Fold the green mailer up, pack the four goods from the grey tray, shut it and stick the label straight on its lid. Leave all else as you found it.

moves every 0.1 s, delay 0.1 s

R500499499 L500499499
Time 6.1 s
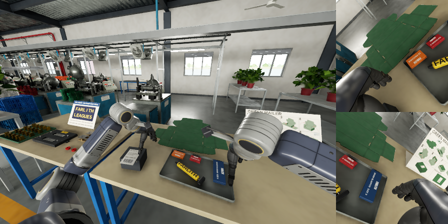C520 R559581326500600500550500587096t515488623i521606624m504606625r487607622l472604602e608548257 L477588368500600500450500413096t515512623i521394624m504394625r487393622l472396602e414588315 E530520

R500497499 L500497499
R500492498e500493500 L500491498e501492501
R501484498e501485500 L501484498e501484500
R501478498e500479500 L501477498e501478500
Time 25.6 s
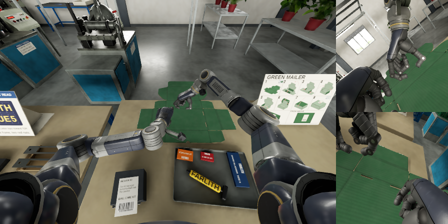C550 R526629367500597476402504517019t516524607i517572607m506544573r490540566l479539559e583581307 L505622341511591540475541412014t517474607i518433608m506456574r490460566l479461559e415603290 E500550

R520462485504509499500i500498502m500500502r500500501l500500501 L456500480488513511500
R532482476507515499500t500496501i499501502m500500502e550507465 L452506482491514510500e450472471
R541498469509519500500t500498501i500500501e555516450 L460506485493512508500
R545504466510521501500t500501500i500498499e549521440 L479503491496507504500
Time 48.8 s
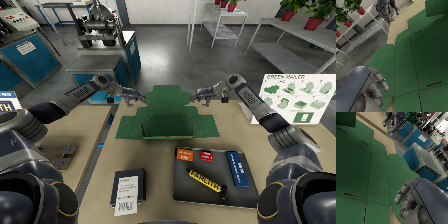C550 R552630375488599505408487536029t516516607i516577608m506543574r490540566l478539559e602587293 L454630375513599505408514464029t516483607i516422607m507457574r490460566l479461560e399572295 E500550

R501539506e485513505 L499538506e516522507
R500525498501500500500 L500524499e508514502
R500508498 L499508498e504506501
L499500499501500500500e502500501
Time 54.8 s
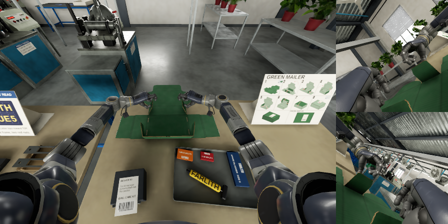C550 R523630378436573524432431525022t516521606i517573607m506543572r490540564l478539558e587608287 L481630378563573527433569471023t516479606i517426607m507457572r490460564l479461558e410603286 E500550

R486516498499501497500t501503499i501497499m500500498r500501498l500501498 L514515499499500504500t501496499i501504499m500500498r500499498l500499498
R493509498499500497500t501504499i501496499 L506509498499500503500t501496500i501504500
R507496499499500497500t501505500i501495500m500500499l500500499 L493496499499500503500t501495499i501505499r500500499
R522482499499500497500t501505500i500495500m500500499r500500499e516489502 L478483499499500503500t501494499i500505499m500499499
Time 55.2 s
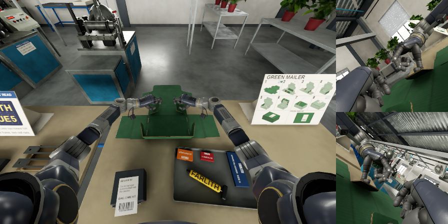C550 R517637378439576523429435527016t516525605i518569606m506543569r490541562l478540556e584610288 L487636377560576526430565470016t516475605i517431606m507457569r490459562l478460556e412604287 E500550

R529472501498500494500t501502500i500498500 L471472499498500506500t500498500i500502500
R527467501496500489500t500495501i499505501m500500502r500500502l500500502 L474467500495500511500t499505502i499495501m500500502r500500502l500500501e476464507
R520468500495498484500t499489502i499511502m500500505l501499503 L480468500493501516500t499511502i499490502m500500505l501501503e479453514
R514472500494496481500t498490502i498511502m500500505 L486472499493504518500t499512502i499490502m500500505l501501504e488450519
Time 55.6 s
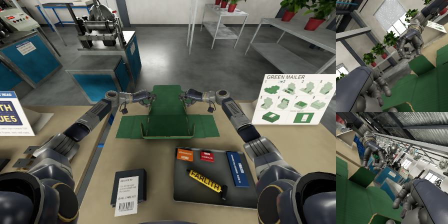C550 R528625378450584519421446529014t517526606i517568606m507543570r490541562l479540556e595599291 L475625377549585521422553467014t517473606i517431606m507456570r490459562l478460556e401589290 E500550

R509480497495493481500t498492501r500500502l500499502 L491480496494507518500t499508501r500500502e497455520
R506487494496490482500t499496500l500500502 L494488494495510518500t500504500i499497500r500500502
R504493492496488482500t500498500r500500502 L496492492496513518500
R503495492496487483500 L497495492496514517500r500500502
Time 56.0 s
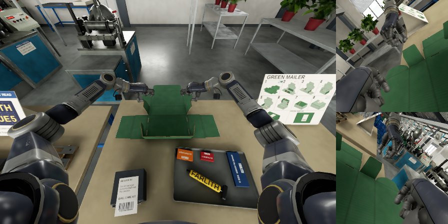C550 R533618377471595510408469524028t515517607i516577608m506543574r490541564l479539559e597587297 L471618376529595511409531471028t516483607i516423608m507456574r490459564l479461559e401575295 E500550

R503496491497486483500r500499501 L498496491496513517500r500501501
R503496491497486483500 L498497491496513517500
R503497493498490488500 L498497493497510512500
R501498496499496495500 Le509491507
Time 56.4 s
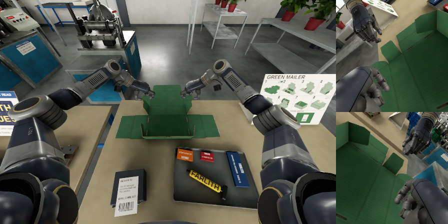C550 R535617373498600501400498503029t516517607i516577608m506543574r491540566l479539560e592574305 L469617372502600501400502492029t516483607i516423608m507456574r490460566l479461560e408563304 E500550

L500499498500501501500
hold
hold
R500500499
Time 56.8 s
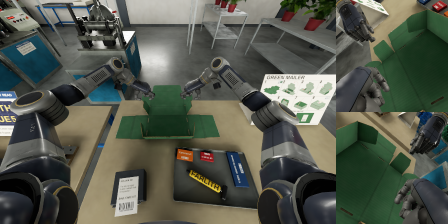C550 R536617373500600500400500501029t516517607i516577608m506543574r491540566l479539560e591574305 L468617371500600500400500494029t516483607i516423608m507456574r490460566l479461560e409562304 E500550

hold
R500501499
hold
hold
hold
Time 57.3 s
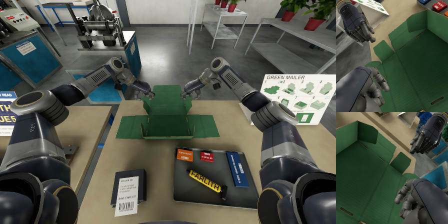C550 R536618373500600500400500501029t516517607i516577608m506543574r491540566l479539560e591575305 L468617371500600500400500494029t516483607i516423608m507456574r490460566l479461560e409562304 E500550

Lt500501502i500499503m499500502
Lt501505509i500492511m499499514r499500503l500501502
Lt502514515i502482516m498486535r499497528l501504514
Lt499523514i503476512m498456546r496469552l498488539
Lt497522507i505482505m499447535r496442550l494456545
Lt500514501m500455515r498443526l492436527
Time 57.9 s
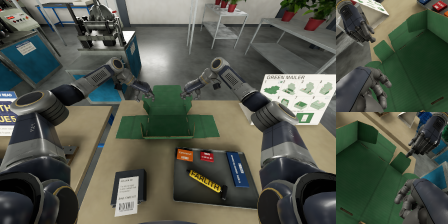C550 R536618373500600500400500501029t516517607i516577608m506543574r491540566l479539560e591575305 L468617371500600500400500494060t518498622i517403624m504442611r489457597l480464578e409562304 E500550

Lt499506500i502498500m500476502r501463504l493451505
Lm500489500r501483498l499478495
Lt499501500l500491495
Lm500498500l501494497
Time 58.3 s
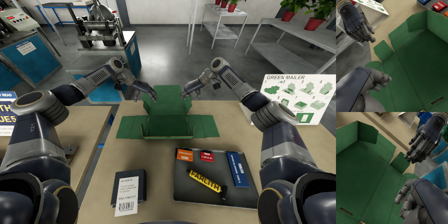C550 R536618373500600500400500501029t516517607i516577608m506543574r491540566l479539560e591575305 L468617371500600500400500494096t515512623i521394624m504395626r487395622l472401605e409562304 E500550

Rt500499501i500501502m500500501
Rt502495509i500508511m499501514r499500503l500499501
Rt502485515i502518516m498514535r499500526l502496514
Rt498477514i504523513m498545547r497530552l499512540
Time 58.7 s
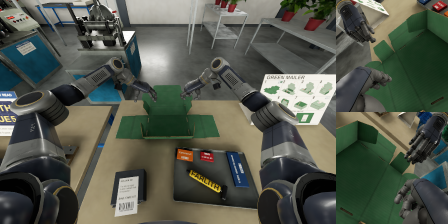C550 R536618373500600500400500501031t516515610i516580612m506543578r490540566l479539560e591575305 L468617371500600500400500494096t515512623i521394624m504394626r487393622l472396602e409562304 E500550

Rt497479507i505518505m499554535r495556551l494545546
Rt501486501m500543515r498564526l491566526
Rt500494499m500524501r501534505l494549504
Ri501501500m500511500r502516498l499522494
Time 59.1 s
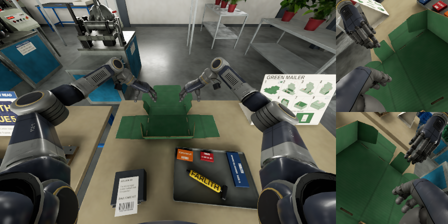C550 R536618373500600500400500501094t515490623i520605624m504595626r486589624l474578610e591575305 L468617371500600500400500494096t515512623i521394624m504394626r487393622l472396602e409562304 E500550

Rr500507499l500509496
Rm500502500
Rr500502499l500503499
Rl500501500
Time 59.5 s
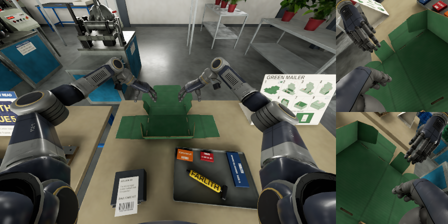C550 R536618373500600500400500501096t515488623i521606624m504606626r487606622l472603603e591575305 L468617371500600500400500494096t515512623i521394624m504394626r487393622l472396602e409562304 E500550

hold
hold
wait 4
R500506498499500500500t500508502i500494501m500497500r500496500l500498501 L500507499499500500500t500497501i500503501m500503500r500503500l500502501
R500513499497500499500t500511502i500492501m500495500r500495500l500497502 L500514499498500500500t500496501i500505501m500505499r500505500l500503502
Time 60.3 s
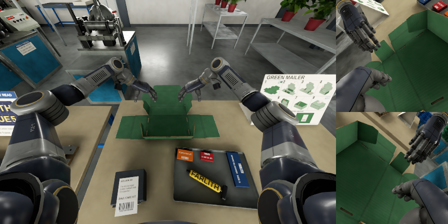C550 R536618373500600500400500501096t515488623i521606624m504606625r488607621l472604602e591575305 L468617371500600500400500494096t515512623i521394624m504394626r487393622l472396602e409562304 E500550

R499517499497500499500i500493501m500495500r500495500 L500517499497500500500t500496501m500504500
R499516499497500500500i500495500m500495500r500495500e493502503 L500517500497501500500t500494501i500506500m500505500r500504500
R499516499497500500500t500503500i500495500m500495500r500494500l500497502 L500517499497501500500t500494500i500505500m500505500r500504500l500503502
R500515499497500500500t500503500i500496500m500495500r500494500l500496502 L501516499497500500500i500505500m500505500r500504500l500504502
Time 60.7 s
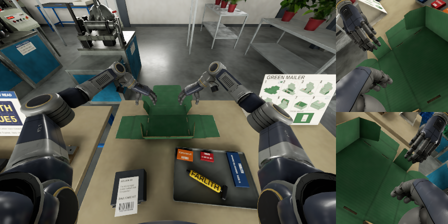C550 R536625373501600495400501501083t515499625i521596626m504599625r488599621l472601604e588576307 L468625371500600495400500495090t515505625i521402625m504400625r487400622l472399604e412567306 E500550

R499516498497500500500t500503500i500495500m500495500r500494500 L501516499498500500500t500496500i500505500m500505500r500504500
R499514499498500500500t500503500i500495500m500495500r500494500l501498501 L500515499498500500500t500495500i500505500m500505500r500504500l500502501
R499509499t500503500i500495500m500495500r500494500l501498501 L500509499t500495500i500505500m500505500r500504500l500502501
Rt500503500i500495500m500495500r500495500l500497501 L500503499t500495500i500505500m500505500r500504500l500502501
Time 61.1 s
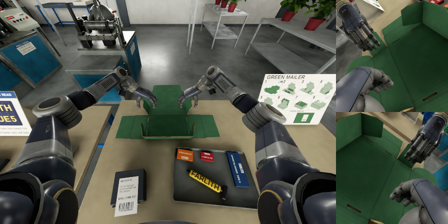C550 R535631373501600492400501501075t515502625i521590625m504594625r488592621l472597606e585578307 L469631371500600492400500495079t515500625i521408625m504406625r487404622l472402606e415570306 E500550

Rt500503500i500495500m500495500r500495500l500496502 Lt500495500i501505500m500505500r500504500l501503501
Rt500503500i500495500m500495500r500495500 Lt500495500i501505500m500505500r500504500l501504502
Rt500503500i500495500m500495500r500495500l500493502 Lt500496500i500505500m500505500r500504500
Rt500503500i500495500m500495500r500495500l500491502 Lt500496500i500505500m500505500r500504500l500506502
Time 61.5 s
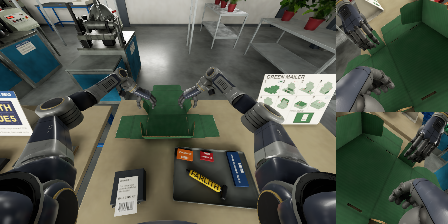C550 R535632373501600492400501501065t515506625i521584625m504588625r488586621l472593608e585579307 L469632371500600491400500495066t515494624i521414625m504412625r487409622l473406607e415571307 E500550

Rt500503500i500495500m500495500r500495500 Lt500496500i500505500m500505500r500504500l500508501
Rt500503500i500495500m500495500r500495500l500495500 Lt500496500i500505500m500505500r500505500l500507501
Rt500503500i500495500m500495500r500495500l500497500 Lt500496500i500505500m500505500r500505500l500505500
Rt500504500i500495500m500495500r500495500l500497500 Lt500496500i500505500m500505500r500505500l500505500
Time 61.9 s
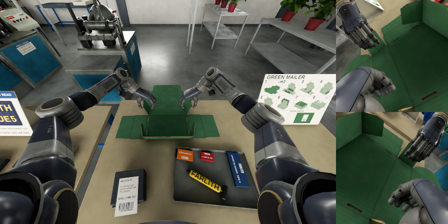C550 R535632373501600492400501501054t515510625i521577625m505581625r488579621l472583610e585578307 L469632371500600491400500495054t515489624i521421625m504419625r487415622l473415609e415571307 E500550

Rt500504500i500495500m499495500r500495500l500496500 Lt500496500i500505500m500505500r500505500
Rt500504500i500495500m499495500r500495500 Lt500496500i500505500m500505500r500505500l500504500
Rt500505500i500495500m500495500r500495500l500497500 Lt500496500i500505500m500505500r500505500l500505500
Rt500505500i500495500m500495500r500495500l500496500 Lt500496500i500505500m500505500r500505500
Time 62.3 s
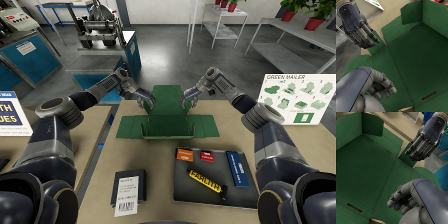C550 R535632373501600492400501501045t515514625i521571625m504575625r488573621l472579610e585578307 L469632371500600492400500495044t515485624i521427625m504424625r487421622l473420609e415571307 E500550

Rt500505500i500495500m500495500r500496500 Lt500496500i500505500m500505500r500505500l500505500
Rt500505500i500495500m500495500r499496500l500496500 Lt500496500i500505500m500505500r500506500l500505500
Rt500506500i500494500m500495500r499496500l500496500 Lt500496500i500505500m500505500r500506500l500505500
Rt500506500i500494500m500495500r500496500l500496500 Lt500495500i500505500m500505500r500506500l500505500
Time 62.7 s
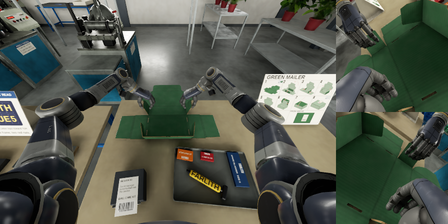C550 R535632373501600492400501501033t515519625i521565626m504569625r488568621l472575610e585578307 L469632371500600492400500495033t515480624i521433625m504431625r487427622l473427609e415571307 E500550

Rt500506500i500494500m500495500r500495500l500495500 Lt499495500i500505500m500505500r500506500l500505500
Rt500506500i500494500m500495500r500495500l500495500 Lt499495500i500505500m500505500r500506500l500505500
Rt500506500i500494500m500495500r500495500l500494500 Lt500495500i500505500m500505500r500506500l500505500
Rt499506500i500494500m500495500r500495500l501494500 Lt500495500i500505500m500505500r500506500l500505500
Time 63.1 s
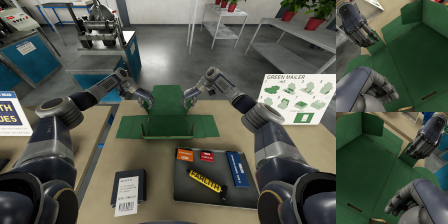C550 R535632373501600492400501501019t516526625i521558626m504563625r487562621l472569610e585578307 L469632371500600492400500495022t515475625i521439625m504437625r487435622l472433609e415571307 E500550

Rt499506500i500494500m500495500r500495500l501494500 Lt500494500i500505500m500505500r500506500l500505500
Rt500507500m500495500r500495500l500494500 Lt500494500i500506500m500505500r500506500l500505500
Rt500507500m500495500r500495500l500494500 Lt500494500i500506500m500505500r500506500l500505500
Rt500507500m500494500r500495500l500494500 Lt500494500m499505500r500506500l500505500
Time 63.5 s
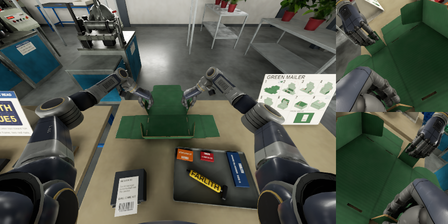C550 R535632373501600492400501501005t515533625i521551626m504556626r487556622l473561610e585578307 L469632371500600492400500495009t515468625i521445626m504443626r487442622l472439609e415571307 E500550

Rt500507497i499495498m500499499r500493500l500489500 Lt500494500m500505500r500505499l500506500
Rt502518492i499487495m500497497 Lt500497499i500502499m500501499r500504499l500506500
Rt504529486i498482492m501495496r501495498 Lt501487495i499508497m500502498r500506500l501507500
Rt504532484i498482491m501494496r502494497 Lt503476489i498514494m500505496r501503499
